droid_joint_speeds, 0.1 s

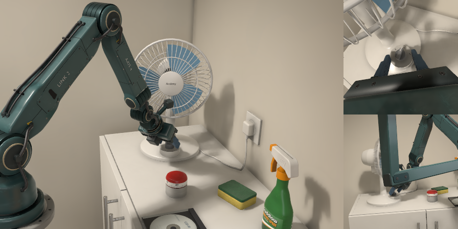R joints 10 46 111 -5 -22 -6, 580 -85 860, 70 -5 -71, -7 -100 0, 56. Camera -497 -619 1426, 84 41 -36, 45 -89 3

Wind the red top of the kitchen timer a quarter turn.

[0.16, -0.40, 0.12, -0.03, 0.85, -0.10, 0.49]
